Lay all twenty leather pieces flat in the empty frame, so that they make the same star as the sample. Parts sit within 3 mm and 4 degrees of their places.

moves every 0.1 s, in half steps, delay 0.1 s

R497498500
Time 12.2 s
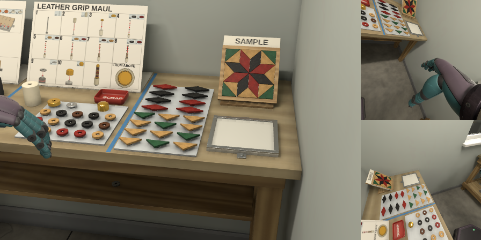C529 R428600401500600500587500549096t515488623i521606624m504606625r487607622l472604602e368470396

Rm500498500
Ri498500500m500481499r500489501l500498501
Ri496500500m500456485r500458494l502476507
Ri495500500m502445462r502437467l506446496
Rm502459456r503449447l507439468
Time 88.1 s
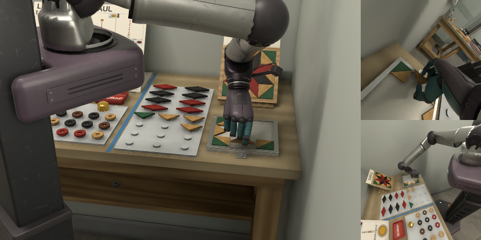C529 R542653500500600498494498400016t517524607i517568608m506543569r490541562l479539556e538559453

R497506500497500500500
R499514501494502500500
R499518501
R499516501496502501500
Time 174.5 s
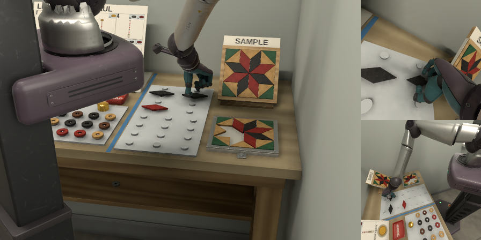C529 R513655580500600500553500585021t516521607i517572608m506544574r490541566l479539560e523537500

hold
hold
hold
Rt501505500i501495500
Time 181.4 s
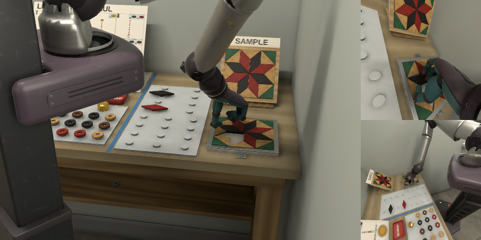C529 R533652522499600499583502555021t517522606i517572607m506543574r490541566l479539560e538530458

R405490563501480499500e493512565
R391496571500478500500e487524582
R387498573500478500500e484528585
R385500574500478500500e478530590
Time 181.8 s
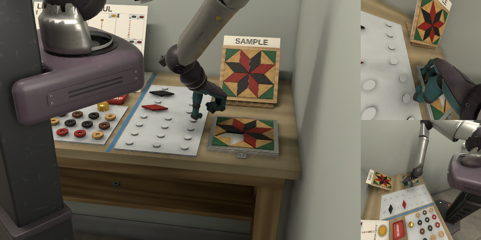C529 R517650533499600499576501564021t517522606i517572607m506543574r490541566l479539560e537531468

R385500574501478499500e474530591
R387500573501478499500e468530591
R388500571501478499500
R393500567503478500500
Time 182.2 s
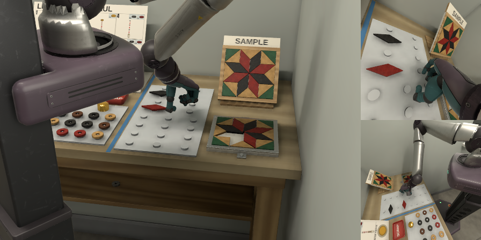C529 R498651546500600499567501574021t517522606i517572607m506543574r490541566l479539560e533536484

R403500560501480501500
R425500547500484500500e466518557
R448502533500490500500e475512541
R471502516e487510521
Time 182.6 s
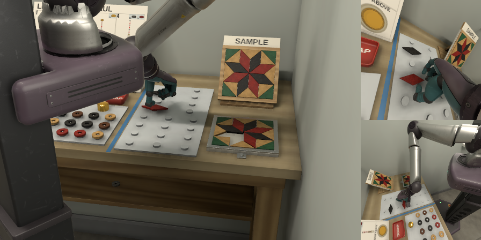C529 R483651556500600499559500581021t517522606i517572607m506543574r490541566l479539560e526540497

R487500507
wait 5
R502498496
hold
hold
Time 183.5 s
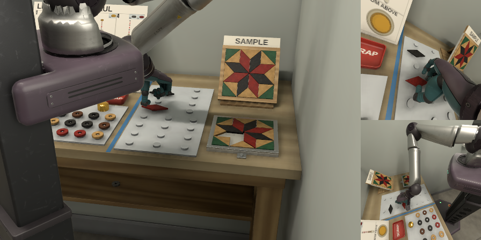C529 R480651557500600500558500582021t517522606i517572607m506543574r490541566l479539560e524541500

hold
R500510497501498499500
R500522497
R500526497
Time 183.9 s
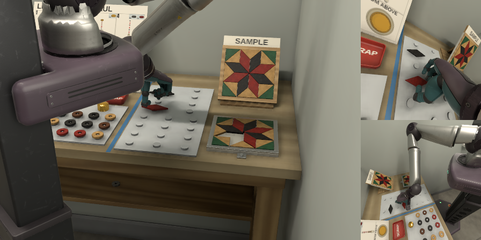C529 R480652557500600500558500582021t517522606i517572607m506543574r490541566l479539560e524541500

R500524497
R500516497
R500508497
hold
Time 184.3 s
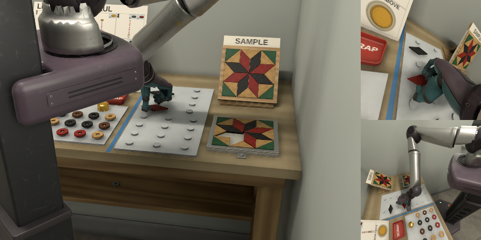C529 R480656557500600500557500582021t517522606i517572607m506543574r490541566l479539560e523545501

hold
Rt500505500i500495500
hold
Ri500495500
Rt500499500i500500501
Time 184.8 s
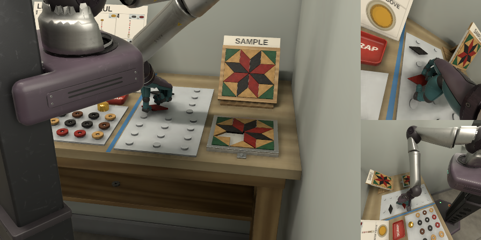C529 R480656557500600500557500582016t517525606i517569608m506543574r490541566l479539560e523545501

Rt500500499i500498499m500500499r500500499l500501499
Rm500500497r500500497l500500498
R500498497t500502499i500496499l500500497
R500488497m500500497r500500497l500500497
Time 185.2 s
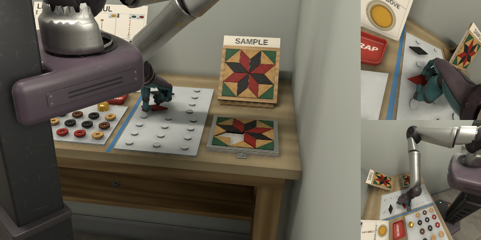C529 R480656557500600500557500582017t517524606i517568607m506544573r490541565l479539559e523545501

R503476494m500500497r500500497
R517466483500496500500m500500497l500501498e516472473
R536466468500492500500m500500497r499501498e531460454
R560476447500486500500e541454430
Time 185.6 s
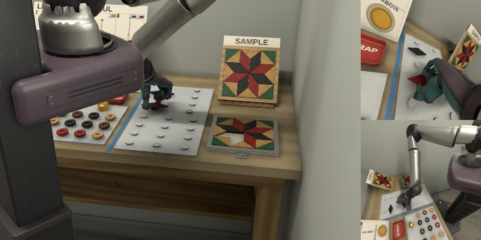C529 R481653557500600500557500582016t517524606i517568608m506544569r491541561l479539556e524542500

R579486432501484501500e546452412
R589496423500482500500e547458396
R592498420499480501500e540460392
R592498420499478501500e535460386
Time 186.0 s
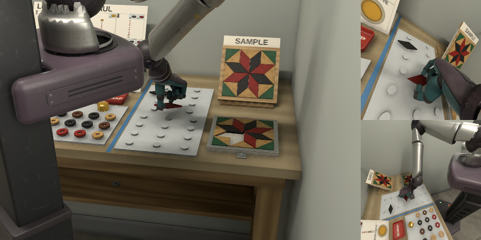C529 R493651547500600500549500587016t517525606i517568608m506544567r490541560l478540555e531535486

R594498418499478501500
R594498418500480500500
R594498418500480500500
R594500418500480500500
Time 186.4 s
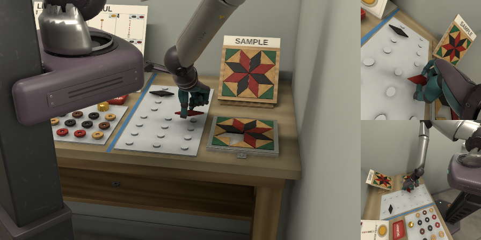C529 R509650534500600500538500592016t517525606i517568608m506544567r490541560l478540555e537528467

R594500418500480500500
R586502423500480500500
R578504431500482500500
R560506448500486500500
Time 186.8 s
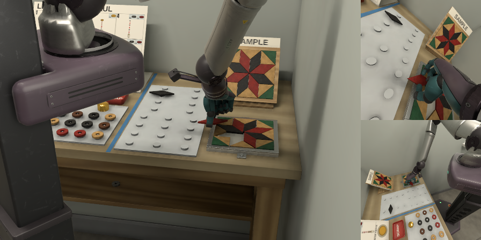C529 R525650520500600500527500596016t517525606i517568608m506544567r490541560l478540555e538525447

R542508463
R523506478499496501500
hold
hold
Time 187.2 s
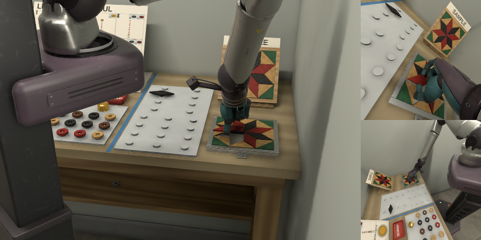C529 R534652513500600500521500598016t517525606i517568608m506544567r490541560l478540555e537527436

hold
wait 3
R497498503
hold
hold
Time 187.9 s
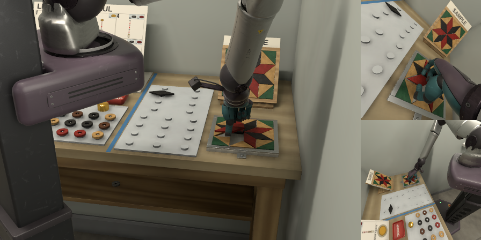C529 R534652513499600499520501598016t517525606i517568608m506544567r490541560l478540555e537527436

hold
hold
R497508500
R496516498
R496518498499500499500
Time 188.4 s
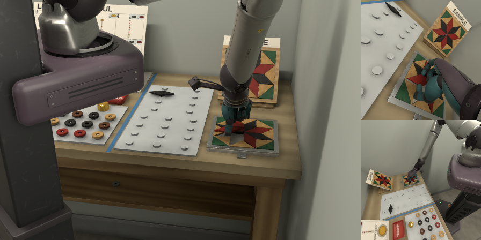C529 R534652513499600499520501598016t517525606i517568608m506544567r490541560l478540555e537527437

R497516500
R497510500
R497506500i501497499
Rt500501500i500499500
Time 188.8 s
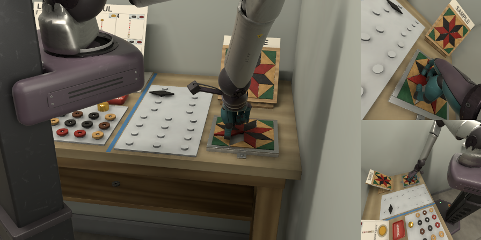C529 R534655513500600499520501598016t517525606i517568608m506544567r490541560l478540555e538529438

Rt500499500i500501500
Rt500496501i500503500
Ri500503500
Rt500498500i500503500m500500503r500500502l500500502
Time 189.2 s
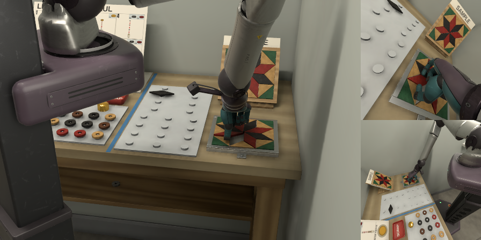C529 R533655513500600499520501598018t517523607i517569608m506544567r490541560l478540555e538530438

Rm500500505l501499503
R500500506
R501500510i500500499m500500503r500500502l500500502
R501500513m500500502r500500502l500500502
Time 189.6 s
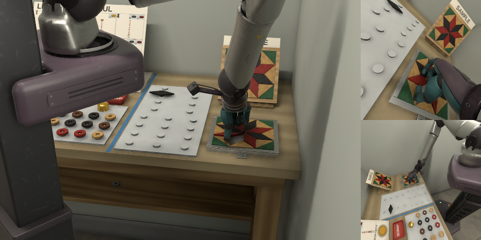C529 R534655513500600499520501598021t517521607i517572608m506543572r490541562l479539557e538530438

Rr500500502
R497498497
R496498487r500499501
R496498482m500500501r500499501
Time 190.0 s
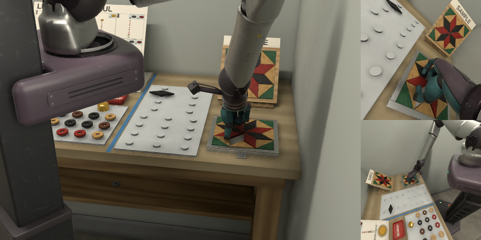C529 R534656515500600499520501598021t517521607i517572607m506543573r490541564l478539559e538530440

R496498482
R496500487r500500501
hold
hold
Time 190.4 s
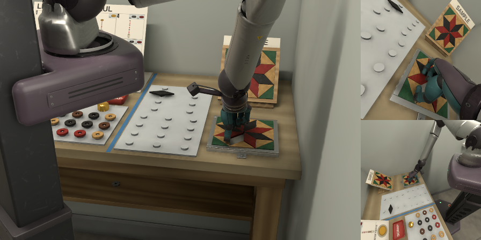C529 R533655512500600499520501598021t517521607i517572607m506543574r490540565l478539559e538530437

R499498499
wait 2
R499486499
R496476501
R485470520500502500500e498474518
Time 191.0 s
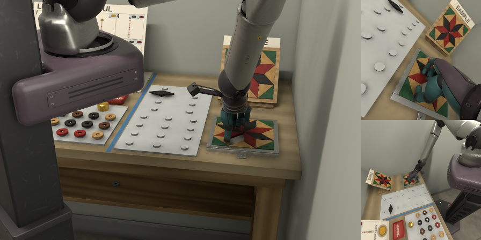C529 R533655512500600499520501598021t517521607i517572607m506543574r490540566l478539559e537529436

R469474543500506500500e502476548
R452482571500510500500e504482591
R436492592500514500500
R427496606501516499500
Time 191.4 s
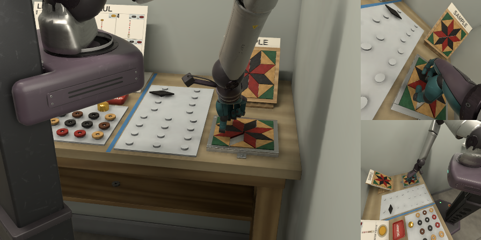C529 R530651518500600499523501597021t517521607i517572607m506543574r490540566l478539559e537525443

R423498610501518499500
R423498610501518499500
R424498609501518499500e467508639
R424498609501516499500e459512634
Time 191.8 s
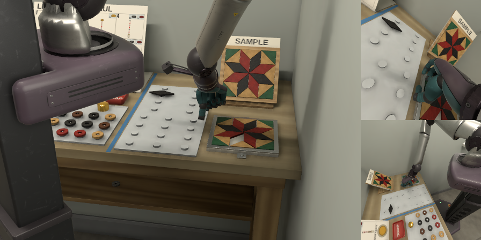C529 R517651536500600499533501594021t517521607i517572607m506543574r490540566l478539559e536525468

R424498609500516500500e452514626
R423500610500518500500e445514622
R423498610500518500500e437516619
R423498610501518499500e431516613
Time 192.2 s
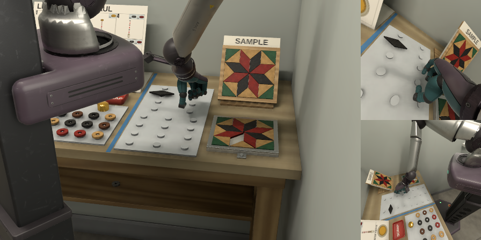C529 R505651555500600499542501591021t517521607i517572607m506543574r490540566l478539559e528527489

R426498610501516499500e429516602
R429500602501516499500e430522589
R437500591501514499500e438526574
R450498570501512499500e446518557
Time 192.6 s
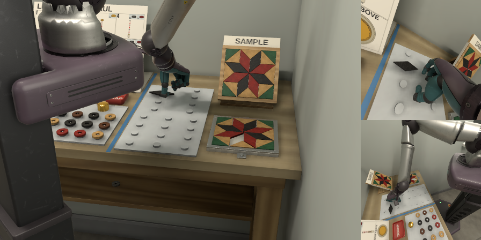C529 R492651574500600500551500586021t517521607i517572607m506543574r490540566l478539559e517530507

R465500547e462516539
R481500526
hold
R497498503
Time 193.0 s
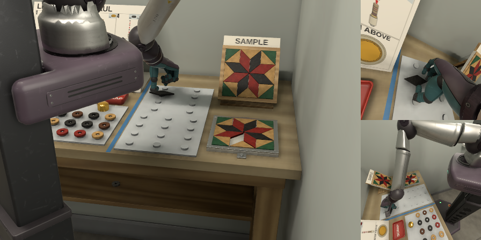C529 R485651584501600500556500583021t517521607i517572607m506543574r490540566l478539559e509533515

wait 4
R502498496
hold
hold
hold
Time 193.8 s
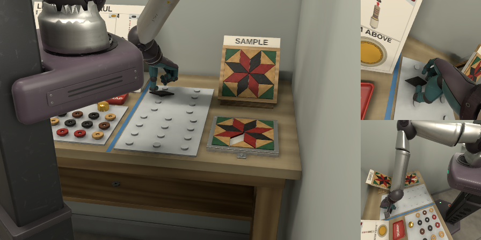C529 R485651585501600500556499583021t517521607i517572607m506543574r490540566l478539559e509533515

R500510494500502500500
R500522494
R499528496500502503500
R500524497
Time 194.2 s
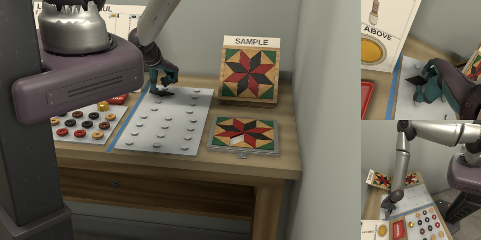C529 R485653584501600500556500583021t517521607i517572607m506543574r490540566l478539559e509534516

R500514497
R500508497t500505500i500495500
hold
R500500497i500495500
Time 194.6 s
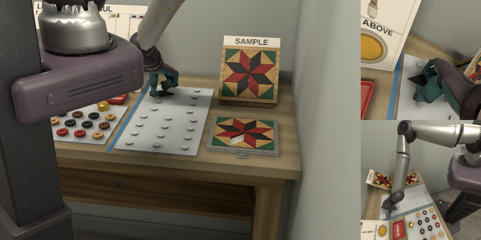C529 R485656585499600500557500582018t517523607i517570607m506543574r490540566l478539559e509537516

Rt500500499i500500501
Ri500498499m500500499r500500499l501500499
Rt500501499m500500497r500500497l501500497
R500496497t500502500i501496499
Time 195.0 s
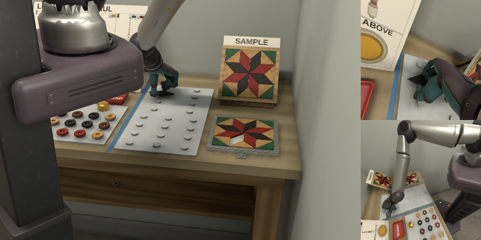C529 R485656585499600500557500582017t517524606i517568608m506543574r490540565l479539559e509537516

R500486497m500500497r500500497
R503476494501504499500m500500497r500500497l500501498
R513468479501514499500m500500497
R526466458500528500500t500503499m500500497r500501498l500501498
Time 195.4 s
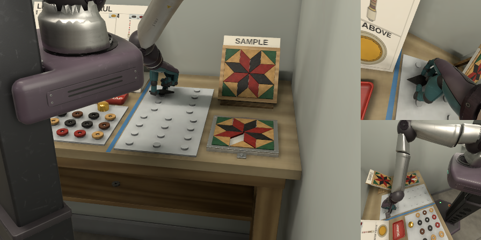C529 R486654584500600500558500582016t517524607i518568608m506544570r490540561l479540556e509536516

R545474432500548500500e525480474
R558486408500562500500e532492467
R569494395500572500500e536500463
R572498393500576500500e536502463
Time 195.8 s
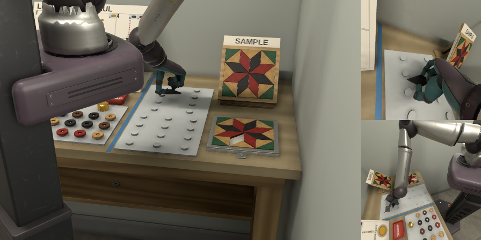C529 R493650573500600501578500562016t517524607i518568608m506543567r490541560l479541554e513532512

R573498391499576499500e538506461
R572500390497576500500
R572500390497578500500
R572500390500578500500
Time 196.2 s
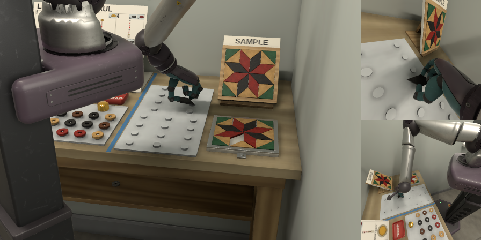C529 R506650555500600500597500523016t517524607i518568608m506543567r490541560l479541554e519532505

R573500391499578499500
R573500391499576499500e539506440
R572500390497576500500e540508434
R572500390500576500500e541506424
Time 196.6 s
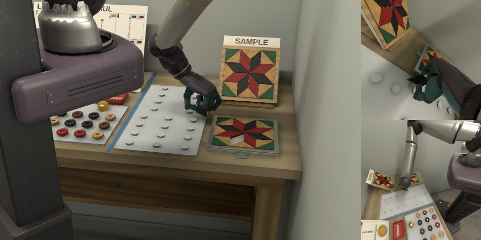C529 R518650537500600500597500478016t517524607i518568608m506543567r490541560l479541554e526533496

R573498391500576500500e538502422
R572498393500576500500e536504419
R567500400500572500500
R560504409499564501500
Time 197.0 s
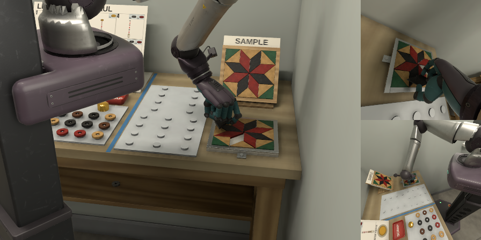C529 R531650519500600501578500437016t517524607i518568608m506543567r490541560l479541554e533533483

R547506427499550501500
R534508448499536499500
R516506471499520499500
R506502486
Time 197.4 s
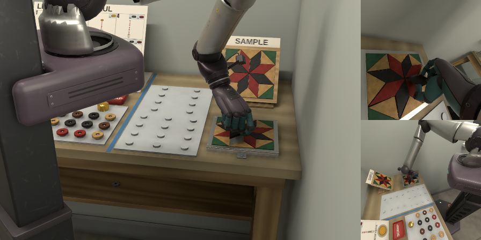C529 R538652507500600500557500418016t517524607i518568608m506543567r490541560l479541554e536534472

hold
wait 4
R499500501
hold
hold
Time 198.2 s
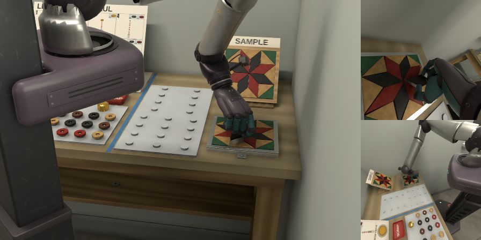C529 R539652506500600500555500417016t517524607i518568608m506543567r490541560l479541554e536535472

hold
hold
R499506499501502501500
R499514499
R499518499
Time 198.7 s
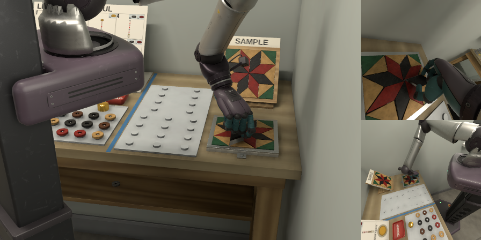C529 R539652506500600500555500417016t517524607i518568608m506543567r490541560l479541554e536535472

R500516500500502500500
hold
R499506499t501502499i500498499
Rt500501500i500499500
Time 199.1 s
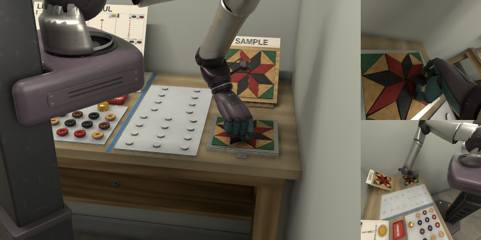C529 R539655507500600500554500416016t517524607i518568608m506543567r490541560l479541554e536537473

Rt500499500i500501500
Rt499496501i500503500
Rt499496500i500504500
Rt499498500m500500503r500500502l500500502
